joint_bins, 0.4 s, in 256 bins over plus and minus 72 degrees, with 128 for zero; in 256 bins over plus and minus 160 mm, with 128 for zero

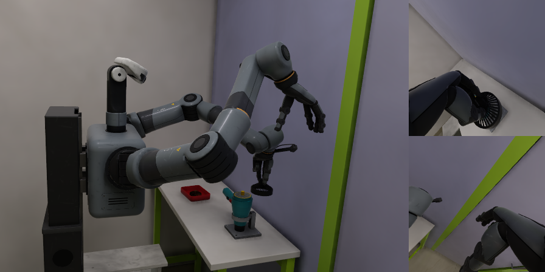R joints 90 85 -42 106 92 -98 44, 540 -276 524, 0 0 -100, 100 0 0, 96, tips 17 -13 122, 29 106 123, 6 107 125, -18 107 121. L joints 111 26 -98 79 96 -104 145, 609 15 256, 1 0 -100, -23 -97 0, 23, tips 17 -27 123, 25 -66 125, 6 -67 124, -13 -42 56. Torso joints 615. Base. Camera -50 -1192 717, 31 92 -22, 95 -31 6

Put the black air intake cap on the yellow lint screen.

128 128 128 128 128 128 128 255 128 128 128 128 128 128 128 128 128 128 128 128 145 138 109 141 156 134 148 23 128 128 128 128 128 128 128 128 128 128 128 128 127 128 128 128
